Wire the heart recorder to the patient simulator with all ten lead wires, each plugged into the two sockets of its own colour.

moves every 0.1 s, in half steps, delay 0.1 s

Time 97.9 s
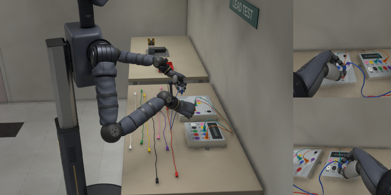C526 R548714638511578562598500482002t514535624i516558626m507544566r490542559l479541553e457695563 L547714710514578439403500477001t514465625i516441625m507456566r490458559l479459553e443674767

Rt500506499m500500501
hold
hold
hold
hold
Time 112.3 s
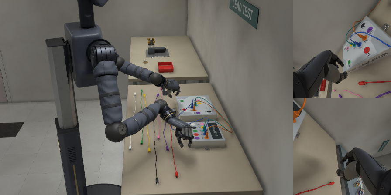C526 R538730582506580441591471470011t515529624i516565625m506544574r491540566l479539560e462690555 L535730727504584554404518480010t515471624i515436626m507457574r490460566l479461559e451684751

R460534430465464537500 L467534507541522522500e505496503
R462542438467466532500 L467542509539520520500
R467550449472472526500 L474546509534516518500
R480552466482482517500 L481550505520510511500
R489548482 L490544503507504504500
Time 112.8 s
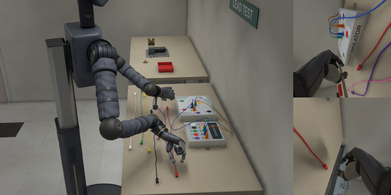C526 R530739567505564423600493500011t515529624i516565625m506544574r491540566l479539560e460679543 L528739729503564577400506499010t515471624i515436626m507457574r490460566l479461559e451684751

R494530493 L496528501
R498510499500500500500 L498510501
hold
hold
hold
hold
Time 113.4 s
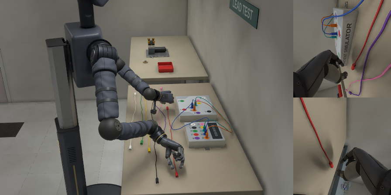C526 R529745566505563422600494502011t515529624i516565625m506544574r491540566l479539560e459680543 L527744730503563578400505500010t515471624i515436626m507457574r490460566l479461559e450686749

R500498500
R498496499
hold
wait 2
R500518500500502500500 L500518500
R501534498 L502534499500498500500
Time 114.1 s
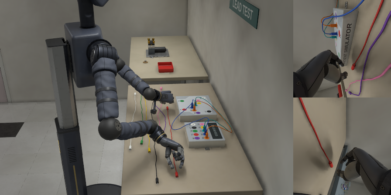C526 R528744565505563422600494502011t515529624i516565625m506544574r491540566l479539560e459680544 L527744730503563578400506500010t515471624i515436626m507457574r490460566l479461559e450687748

R502538499500502500500 L502538499
R500532500 L501530502
R498526501 L498526501
R498520501 L498522499
R500512500 L500512500
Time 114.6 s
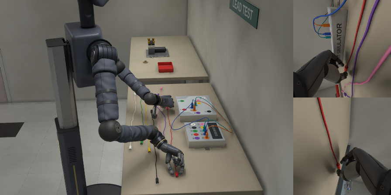C526 R528752565504563422600494501011t515529624i516565625m506544574r491540566l479539560e458683547 L527752730503563578400505499010t515471624i515436626m507457574r490460566l479461559e450689745

L500504500e506496500
hold
R500502500t502500501
Rt502503501i500497500 L501502502t502497501i500504500
Rt502504500i500496500 Lt502496501i500505500
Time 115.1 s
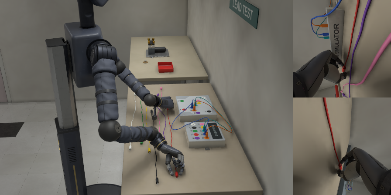C526 R528754565504563422600494501010t513529624i516565625m506544574r491540566l479539560e458684548 L527754730503563578400505499010t513471624i515436626m507457574r490460566l479461559e451688744

Rt502505500 Lt502496500i501505500
Rt502506500i500496500 Lt502494500i501505500
Ri500496500 Lt502495499i500504499
Rt502505500i500496500 Lt502491498i501508498m500500498r500500498l500500498
Rt502505499i500496499 Lt503488496i502512496m500500497r500500497l501500497
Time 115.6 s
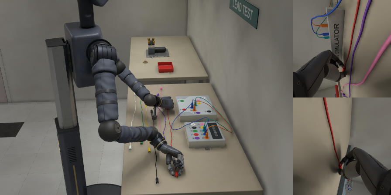C526 R528754565504563422600494501003t513534625i516560626m506544574r491540566l479539560e458684548 L527754730503563578400506499003t513467625i516441626m507457574r490460566l479461559e451688744

Rt503509497i501493497m500500498r499500498l500501498 Li502511496m500500497
Rt503512496i502489496m500500497r500500497l500500497 Li502512496m500500497r500500497l501499497
Li502511496m500500497r500500497
Rm500500497r500500497l501500497 Lt502489497m500500497l500500498
Rm500500497r500500497 Lm500500497r500500497l500500498
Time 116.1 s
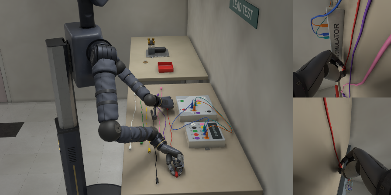C526 R528754565504563422600494501000t513536624i516559625m506544572r490540563l479539557e458684548 L527754730503563578400506499001t514465624i516442625m507457569r490460561l479460555e451688744

Rm500500497l501501498
Rm500500497r500500497l500500498 Lm500500497r500499497l500499498
R500498500 L500498500
R500482508m500500497r500501497l500500498 L501482496m500500497r500499498l500499498
R501462518506500500500t502509497i501491497m500500497l500501498e507486488 L502462491496500501500t502491497i502509497r500499498
R503444534523502500500t501505499i501495499m500500497e506476478 L503444487479498498500t502494498i501506498m500499498l500499499
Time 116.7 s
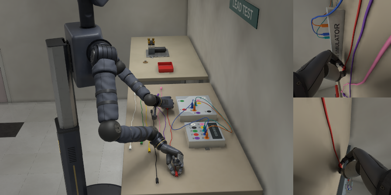C526 R529751567504563423600494501000t514536624i516559625m506544567r491541558l479540553e458683546 L527751729503563577400505499001t514465624i516442625m507456565r490459557l478459552e451688746

R505434546539502497500t501504499i501496499r499501500l500501500e502468470 L504434484460496497500t501495499i500505499m500499500r499499500l500500501
R504432557551504496500m500500501 L506432484446496494500m500500502r499499502
R505434563558504498500r499501501l500500501 L506436484442496493500l501501502
R507440569562504497500m500500502r500500501l500500501 L506440484440494494500r500500502
R507446569562504497500 L508446483438494494500m499500501e472480541
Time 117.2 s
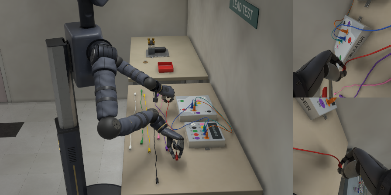C526 R530737580504587450600493496001t514535624i516559625m506544566r490542558l478541553e458676540 L528737724503587550400507494002t514466624i516442626m507456565r490458558l478459553e446683756

R507452571562504497500 L510450483438494494500e471480539
R508454573563504497500 L510454483438496494500m500500501l500500501e470484533
R508458574563504497500 L508458483438496492500e466490528
R508460579562504497500t500505498i500495498r500500501 L508460483438494492500e465492524
R509464583562504497500i500495499 L507464481438494494500e468494519
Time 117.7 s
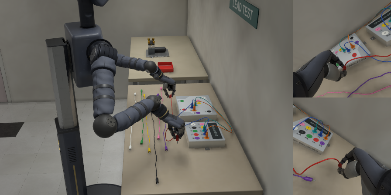C526 R532724601506600506599494488001t514535624i516559625m506544566r490542559l478541553e454673537 L531724717507600495401506485002t514466625i516442626m507456567r490458559l478459554e438679765

R510466587561504495500l501500501 L509468479438496494500e473496514
R510472589557504496500 L510474476445496495500e477502508
R508478587549504497500t501506499i501493498r500500499 L510478476453496495500t500494498i501506498e484504500
R506484575533502499500t501507498i501492497m500500499l500500499 L509484479465496495500t500495499i501505498
R506490559518500499500t501506499i501493498m500500498r500501498l500501498 L504492484481498497500m500500501r500500501
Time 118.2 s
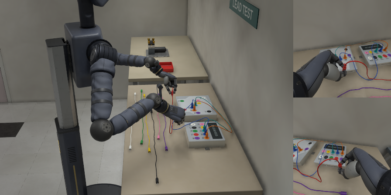C526 R535715629511581557598499482001t513535624i516559626m506544566r490542559l479541554e450685548 L533715709514581444402501478002t514466624i516442626m507456567r490458559l478459554e431679768

R503496532510500499500t501505499i500496499m500500499l500500499 L501496489492500500500i501505498
Rr499500500 L501498496t501494498
Rm500500501r500499501l500499501
R499500498
hold
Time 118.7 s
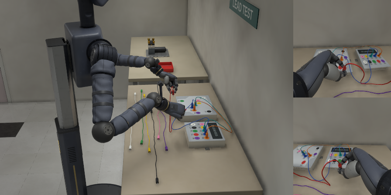C526 R536714635511577562598500482001t513535624i516559626m506544566r490541559l478540553e450687551 L534714707514578439402500478002t514466624i516442625m507456568r490458560l478459554e431679768

hold
hold
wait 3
R531500498500510500500 L523500502498498501500
R562502497502522499500 L547502505498496501500
R584512497501540498500e520556580 L565514509497494503500
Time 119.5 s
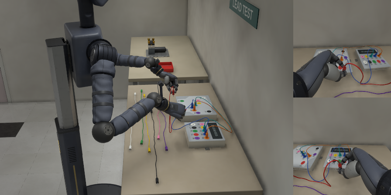C526 R538714635513577562598500480001t513535624i516559626m506544566r490541559l478540554e451689552 L535714707514578439403500477002t514466624i516442625m507456568r490458560l478459554e433680767

R589528498503552497500i501495498m500500501 L570532512497494505500
R571556501503546497500 L557558511497494503500
R546580502501534498500t501506498i501493498 L537580506t501493498i501506498m500500499r500500499
R521578500499518498500t501508498i501493498m500500499r500501499l501501499 L515578502498496501500t501492498i501507498m500500498r500500498l501500499
R506562500t501509497i501492497m500500497r500501498e489508522 L504562501t501491498i501508498m500500497l500499498
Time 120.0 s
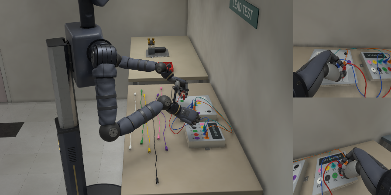C526 R558725634536575555584499446001t513535624i516559625m506544567r490541559l478540554e453702576 L551725709515576437404497473002t514466624i516442625m507456568r490458560l478459554e444682759

R501542498t501507498l500501498 L500542500t501492498i501507498r500499498
R499528498t501504499i501496499m500500499l500500499 L499526498502500499500t501495499i501505499
R500518500m500500501r500500501l500500501 L500516500m500500501r500500501l501500500
R500512500t501505499m500500502 L501512502l501501501
R500508500 L500510500
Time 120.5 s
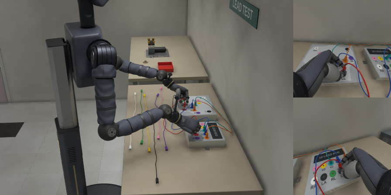C526 R559736634538575554583499444001t513535624i516559625m507544565r490542557l478541552e451703580 L552736709515576437404497472002t513466624i516442626m507456565r490458558l478459553e445684756

R500508500 L500508500
hold
hold
R500502500 Lt500493498i500506498
L500502500t500495498i500505498
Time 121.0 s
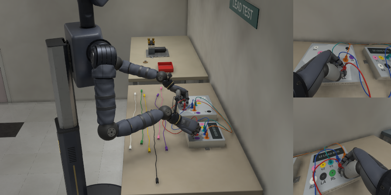C526 R559737634538575554583499444001t514535624i516559626m507544566r490542559l478541553e451703580 L552738709515576437404497472002t514466625i517442626m507456566r490458559l479460553e445685755

Rt500506498i500493498m500500501r500499501 Lt501492497i501508497
R499504498i501492497m500500499r499500500 L500504500t501488496i502512496m500500499r500500499l500499499
R498506499t500508498r500500499l500500499 L498506501t501489497i502510497m500499498r500499498l500499498
R498508499m500500498r500501498 L498508501t500491498i501508498
R500508500t501510497i501491497r500501498 L498510501t500490497i501510496m500499498r500499498
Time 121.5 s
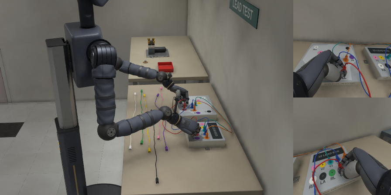C526 R559738633538575554583499444001t514535624i516558625m507544566r490542559l478541553e451703580 L551738709515576437404497472001t514465624i516443625m507456565r490458558l478459553e445685755

R502510499t501512496i501490497m500501498l500501499 L500512500t501488496i502512495
R502510499t501514495i502488496r500501499 L500514500t501486496i502513495
R500510500t501515495i502486495 Lt501484495i502514495
Rt501516495i503484494r500500499l501500499 Lt501482494i502515494l500500499
Rt501516494i503483493m500500499
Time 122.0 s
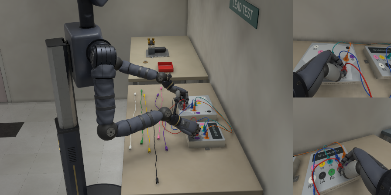C526 R559739633538575554583498444000t514536624i516558625m507545563r490543557l478542552e450703580 L551739709516576437404497472001t514465624i516443625m507455563r490457557l478459551e445685755

Lt501483494i503516494
hold
Rt501515495i502485495 Lt500485495i502514495
R502502499t500507498i500493498 L500504500t500493498i500507498
R500500500t500499500i499500500 L500500500t500501500i499500500
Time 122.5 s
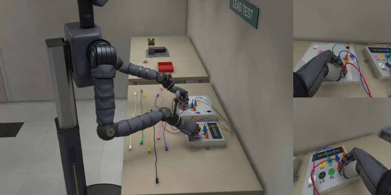C526 R559739633538575554583498444000t514536624i517558625m507545563r490543556l478542551e450703580 L551739709516576437404497472001t514465624i517443625m507455563r490457556l478459551e445685755

R502498501t500498500i499502500 Lt500502500i500498500
Rt500497500i500503500 L500500500t500503500i500497500
R501492502 L499492498t500503500
R499484502499500502500 L499482498503500497500
R501480502497500505500t501498500m500499504r500498502l500499501 L499476496505500495500i500498500m500501503r500501502l500501502e496494507
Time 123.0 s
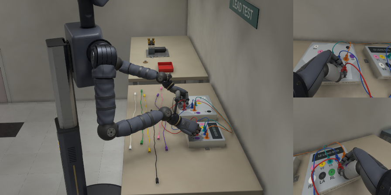C526 R559738633538575554583499444005t514533624i517561625m507545563r490543556l478542551e450703580 L551739709515576437404496472006t514468624i516440625m507455563r490457556l478459551e445685755

R503478503497500505500i499500500m500499506r500497503l501497503 L498476494t501500500r500503504l501502505
R502484501 L499484496501500498500i499498500m499501507r500502506l500501504
R500494500498500501500i499500500m500499505r500498503l500499505 Lm499500505r500500504
R500500500m500499505r500501504l500500504 L498500501502500499500m499500504r500500503l500500502
Ri499501500r500500504l500500503 Lm500500502r500500502
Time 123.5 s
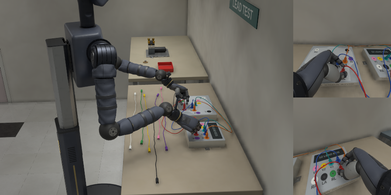C526 R559734634535578552583500444006t515531624i516562625m507544569r490540559l479539554e453703580 L551734708518577439404500472008t515469624i515437626m506456569r490459562l478460555e444684756

Rl501499502 L500500500m500500502r500500502
Rt500501500i500498500m499501502r500500504l500500503 Lt500498500i500502500m500500504r500500503l501501504
Rt500505500i501495500 L500500500t500495500i501505500
Ri501494500 L498500501i501506500
Rm500500501 Lt500495500
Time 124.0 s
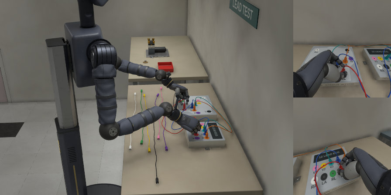C526 R559734634535578552583500444003t515534624i516560626m506544574r490540566l478539560e453703580 L551734709518578440404500472003t515466624i516440626m506456574r490459566l479461560e444684756

Rt500503499i500496499 Lt500496499i500505499m500500499l500500499
Rt501509497i501490496m500500498r500500498l501500498 Lt501490497i501511496m500500497r500500498l500500498
Rt502514495i503485494m500500497r500500497 Lt500499500i500501500m500501500r500501500l500499500
Rt501511497i502488496m500500497l501500497 L500502500i500499500m500500501l500500501
R500500500t501511496m500500497r500500497l501500497 Lt500499500i500501500l500500501
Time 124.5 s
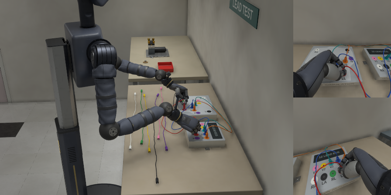C526 R559734634535578552583500444000t515538623i516555625m506544572r490540564l479539558e453703580 L551734709518578440404500472000t515462624i516445625m506456573r490460565l479461559e444684756

R500504500m500500497r500500497 L500506500t501494498i501507498m500500499r500499499l500500499
R500506500t501511497m500500497r500500497l500500498 L502508499t501491497i502509497m500500497r500500497l501500497
R500510500t501510497m500500497r500500497l500500498 L502512499t500494498i501507498
R502518499 L500518500t500495499i501505499m500500497r500500497l501499497
R502522499m500500497r500501497l500501498 L499524502t499496499i500504499m500500497r500500497
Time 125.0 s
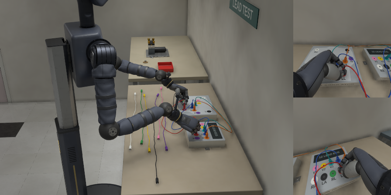C526 R559735634536577552583500444000t515538624i516555625m506544568r491540560l479539555e453703580 L551735709518578440404501472000t516462624i517445625m506456572r490460563l479461557e444684756

R500524500t500508497i501492497m500500497l500501498e499502498 L499528502t499497499i500503499m500500497l500500498
R500526500t500507498i501493498l500501498 L500530500r499499498l500500499
R502526499t500506498i501494498m500501497r499501499 L498534501t498497499i500502499r499499500
Rt499506498m500501498l500501499 Lm500500501l500500501
R498522501m500500499r499502499 Lt497495499i500504499
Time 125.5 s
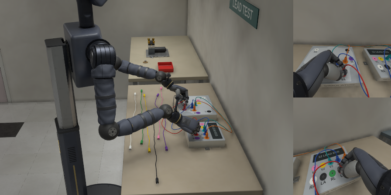C526 R559737634537577553583499444000t517538624i517554625m506545564r490541557l479541552e453703580 L552736709519577439404502472000t519463624i517445625m506456568r490459561l479460555e445685755

Rm500500501 Lt497492498i500507498m500500499r500499499l500499500
Rt499507498i501492497 Ll500499499
Rt499509497i501491497m500500499 Li501507498m500500498l500499498
Rt499510497i501490497m500500499 Lm500500498r500499498
R501510502t499507498i501493498m500500501r500500501l500500501 L498512501t498495498i501504498m500500499r500500499l501500500
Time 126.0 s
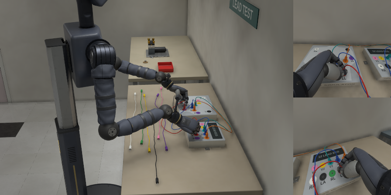C526 R559737634537577553583499444000t517538624i517555625m506545563r490543556l478541551e453703580 L551737709519577439404502472000t518463624i516445625m506456567r490458560l478459554e444685755

R501496502t498500499i499501499m500499505r500500503l500500503 L500496500t497501499i499498499m500500502r500500502l500500502
R502490501t498493501i499508500m500499509r500498507l501498506 L500490500t497507500i499492500m500499504r500499504l501503504
R500490500t498491501i498510500m500499505r500499505l500498504 L501488502t498508500i499491500m500500505r500501506l501502504
R487478491498500501500t499491501l500499502 L490478515502500499500t499507501i499492501m500499503
R471466479494498502500t500495500m500500502r500500502l500500502 L477466536506500500500m500500502l500500502
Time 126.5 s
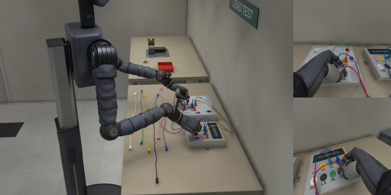C526 R559735634535578552583500444007t515531625i515562625m506544571r490541562l478540557e453703580 L551735709517578440404500472008t515469624i516438625m506456571r490459564l479461558e444685756

R456460475478494504500t501499500i500501500r500500502 L459462555521502502500t500501500m500500502
R442464477459488509500t500501500r500500502e499486461 L444464568539504506500
R433472483446484513500m500500502r500500502l501500501e511486466 L432472575554506508500
R428482487440482515500 L426482577561508510500m500501501
R424490488438482517500r500499501l501500501 L422490576561508510500
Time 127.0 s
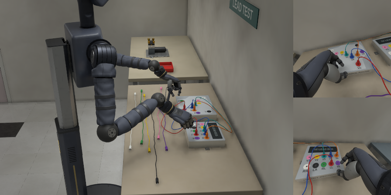C526 R543726627524595522589488456010t515529625i515565625m506543573r490541565l479540559e452700571 L535726729512596473403506477010t515471624i515435626m506456574r490459566l479461559e432677770

R422498489438482517500r500499501 L420496576561506510500e457466541
R423502490438482515500 L418502579563506509500e456468535
R422506489438480515500 L419506581563506509500e454472527
R420512487438480515500 L417514581561506510500e450476522
R418520488438482515500e466512526 L415520582561506510500e449478518
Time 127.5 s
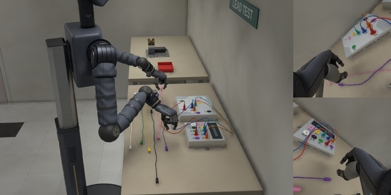C526 R523726622511596475596483477010t515529625i515565625m506544574r490540566l479540559e453700571 L516726751505597523401509486010t515471624i515435626m506457574r490459566l479461559e422670777

R416528488438484515500e431516542 L415528584563506509500e450482514
R416534488438484517500e414512543 L414536584561506510500
R424544488444484516500e417504536 L422546578557506509500
R434556487451484512500e423498530 L435554566550506509500
R456560490467490507500e447496519 L457558545535504505500
